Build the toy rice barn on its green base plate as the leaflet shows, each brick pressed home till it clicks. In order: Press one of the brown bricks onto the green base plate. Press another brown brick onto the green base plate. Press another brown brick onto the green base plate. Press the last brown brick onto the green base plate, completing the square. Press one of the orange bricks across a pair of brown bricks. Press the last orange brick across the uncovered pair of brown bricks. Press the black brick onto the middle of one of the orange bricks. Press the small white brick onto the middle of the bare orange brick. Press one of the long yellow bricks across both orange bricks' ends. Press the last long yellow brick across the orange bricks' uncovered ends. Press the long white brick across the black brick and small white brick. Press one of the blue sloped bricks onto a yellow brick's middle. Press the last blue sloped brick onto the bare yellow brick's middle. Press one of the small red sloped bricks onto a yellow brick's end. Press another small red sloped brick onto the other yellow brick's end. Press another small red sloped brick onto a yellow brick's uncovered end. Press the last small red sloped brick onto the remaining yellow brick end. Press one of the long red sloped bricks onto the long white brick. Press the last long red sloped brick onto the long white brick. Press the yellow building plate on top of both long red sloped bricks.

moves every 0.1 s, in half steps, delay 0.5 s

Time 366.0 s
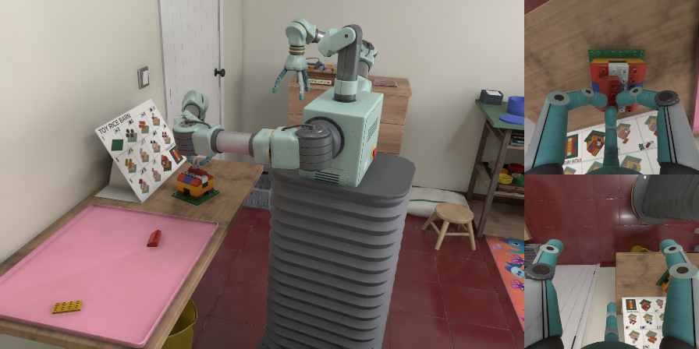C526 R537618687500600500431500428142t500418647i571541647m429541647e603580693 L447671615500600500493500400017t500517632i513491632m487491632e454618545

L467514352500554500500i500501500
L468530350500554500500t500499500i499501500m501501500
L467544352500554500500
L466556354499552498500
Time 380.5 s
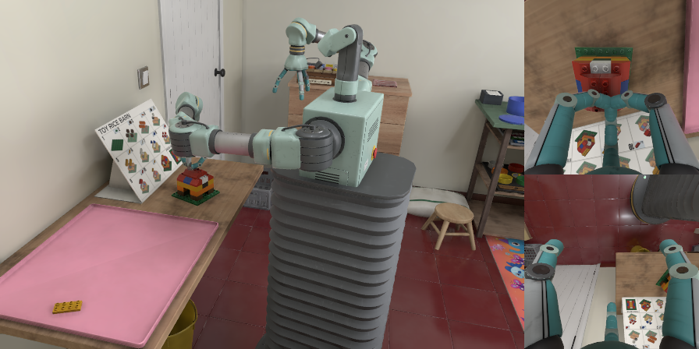C526 R537618687500600500431500428142t500418647i571541647m429541647e603580693 L442672611500600500495500400000t500504632i506496632m495496632e453617541

L502532496
L503536498
Li499499502
L503534498
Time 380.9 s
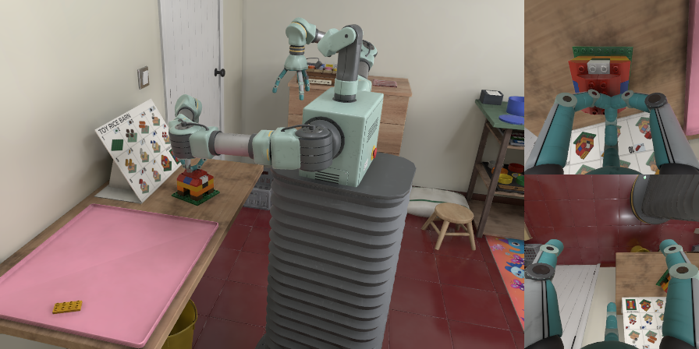C526 R537618687500600500431500428142t500418647i571541647m429541647e603580693 L442675611500600500495500400000t500505632i506496631m495496632e453618541

hold
hold
hold
Li499499503
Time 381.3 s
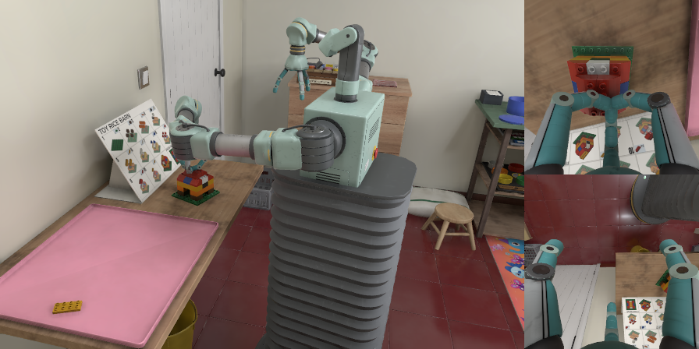C526 R537618686500600500431500428142t500418647i571541647m429541647e603580694 L442675611500600501495501400000t500507630i507496628m493496630e453619541

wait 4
L502516496
L502498496
L503488498t500501502i501498504m499498502
L502482496t500507502i505496504m495496502
L501476489t500518501i515491503m486491502
L499474476t500518501i516491502m485491501
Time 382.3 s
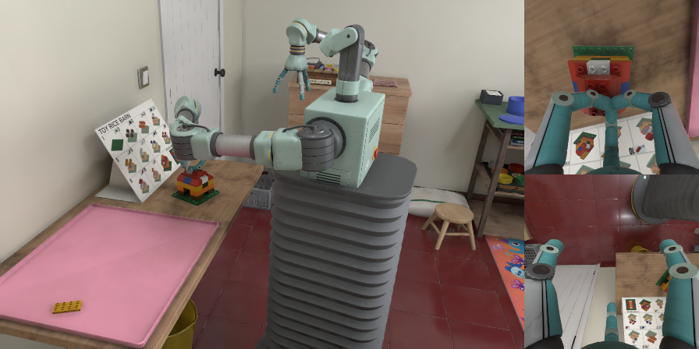C526 R537618686500600500431500428142t500418647i571541647m429541647e603580694 L442675611500600501495501400000t500507630i507496628m493496629e453620541

L490472447501498502500i511494501m489494501
L478476419500496500500t500505500
L461482384500494500500t500501500m498500500
L453490360500492500500
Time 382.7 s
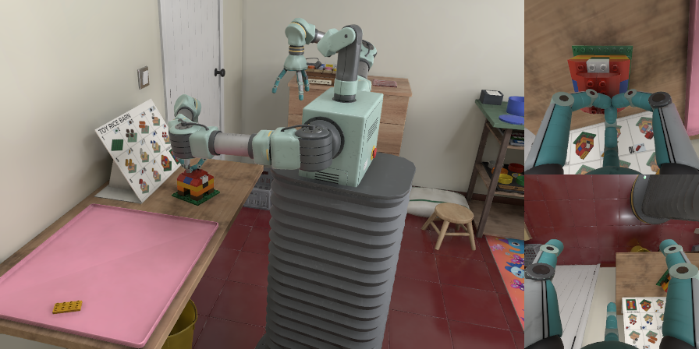C526 R536618687500600500431500428142t500418647i571541647m429541647e603580693 L441674611500600500495500400006t500511632i509494631m491493632e453618541

L449494345500492500500t500499500
L451496341500492500500
L453498340500492500500t500499500i500501500m500501500
L453498340500492500500t500499500
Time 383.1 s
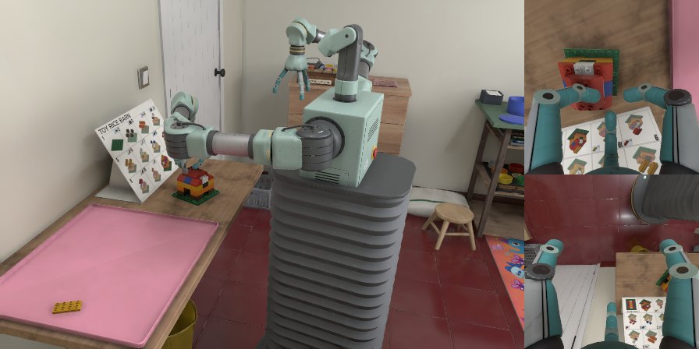C526 R537618687500600500431500428142t500418647i571541647m429541647e603580693 L439670602500600500497500400036t500527632i522487633m478486633e451616534

L450498339499492498500
L450498339499492498500
L450498339499492498500
L450498339500492500500
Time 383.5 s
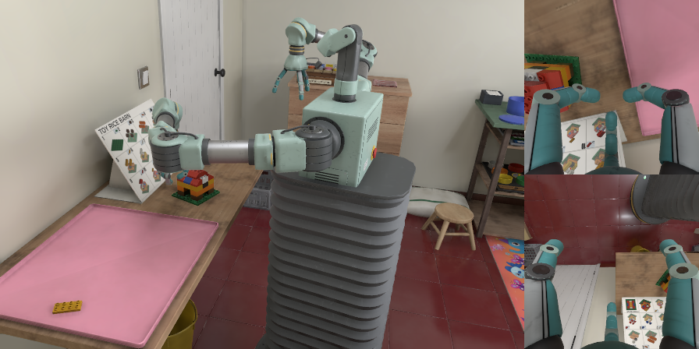C526 R537618686500600500431500428142t500418647i571541647m429541647e603580693 L429669576500600500501500400036t500526632i522487633m478487633e447615511

L450498339500492500500
L450498339500492500500
L450500339498492501500
L451502341498492501500
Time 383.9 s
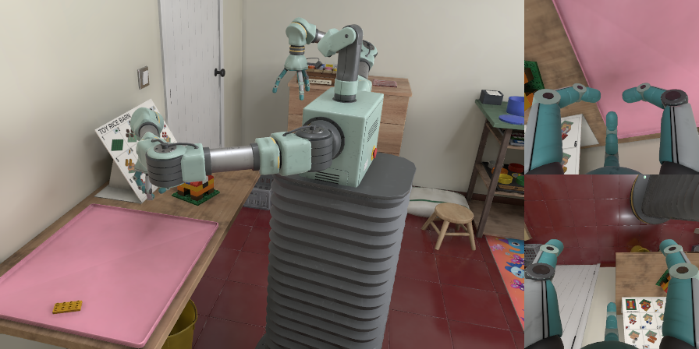C526 R537618687500600500431500428142t500418647i571541647m429541647e603581694 L420669550500600500506500400035t500525632i522487633m478487633e450614488

L451516341498492501500
L451530341500492500500
L450548339500492500500
L451558341498492501500
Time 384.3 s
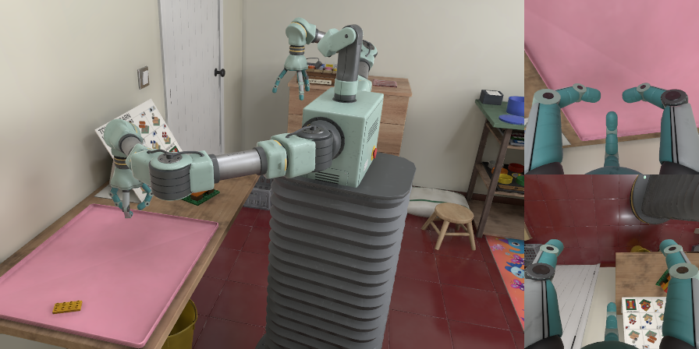C526 R537618686500600500431500428142t500418647i571541647m429541647e603581694 L411669523501600500511500401035t500525632i522487633m478487633e456613471

L452562345498492501500
L455562356498492501500
L462554378498494501500
L471546406498494501500
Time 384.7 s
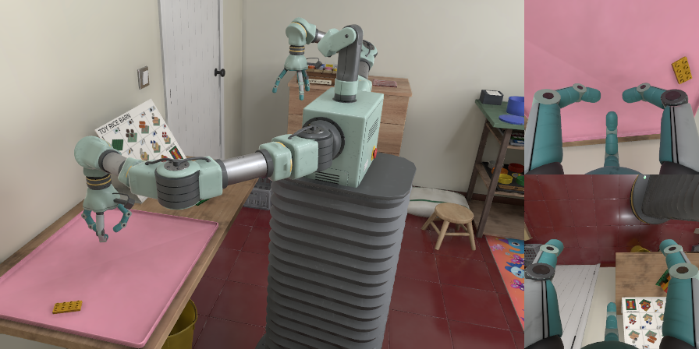C526 R537618686500600500431500428142t500418647i571541647m429541647e603580694 L401673496501600500515500401035t500525632i522487633m478487633e462613461

L484534439
L493526468
L499514486
L502506496
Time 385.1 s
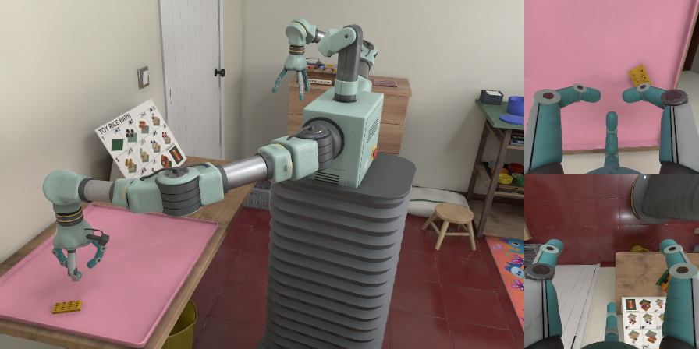C526 R537618686500600500431500428142t500418647i571541647m429541647e603580694 L392684470501600500520500402034t500525632i522487633m478487633e462617460

L503500500
hold
hold
hold
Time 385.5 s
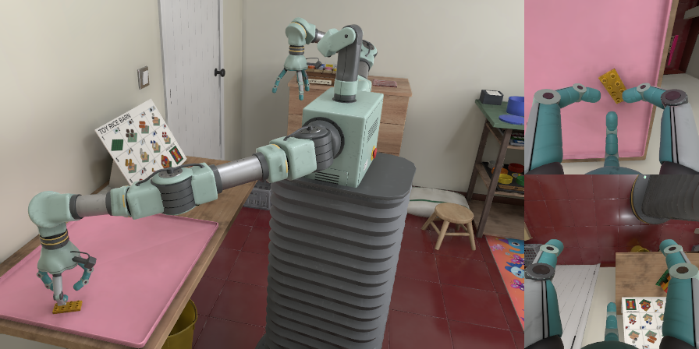C526 R536618686500600500431500428142t500418647i571541647m429541647e603580694 L389690460501600500522500402034t500525632i522487633m478487633e458621468

hold
hold
L507496502
hold
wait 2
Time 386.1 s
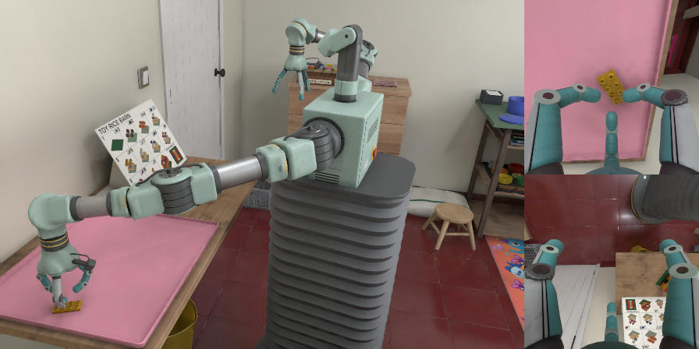C526 R536618686500600500431500428142t500418647i571541647m429541647e603580694 L388691459500600500522500402034t500525632i522487633m478487633e457622470

hold
hold
hold
hold
hold
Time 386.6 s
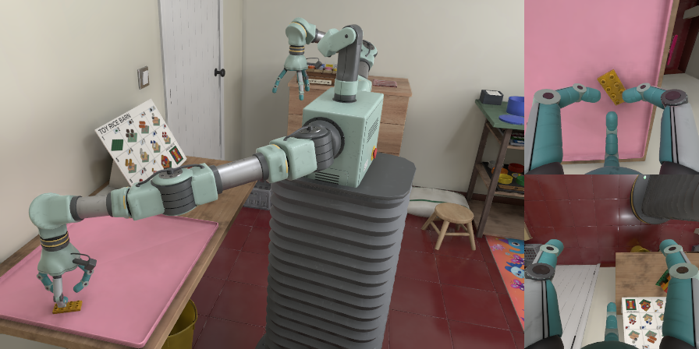C526 R537618686500600500431500428142t500418647i571541647m429541647e603580694 L389691459500600500522500402034t500525632i522487633m478487633e458621469

L504502502
L501514502
L501526502
L501532502
L502528503
L504520502
L504510502t500496500i495503500m504502500
L504504499t500499500
Lt500501500m504502500
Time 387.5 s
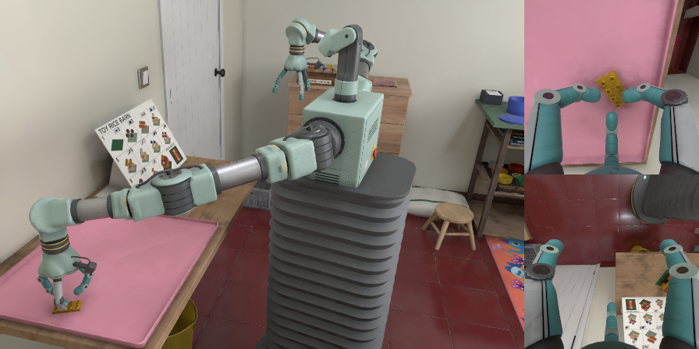C526 R537618686500600500431500428142t500418647i571541647m429541647e603580694 L388694459501600500522500402034t500525632i522487633m478487633e457623471

Li495503500m504503500
Li496503500m504503500
Li496502500m504503500
Li498501500m504502500
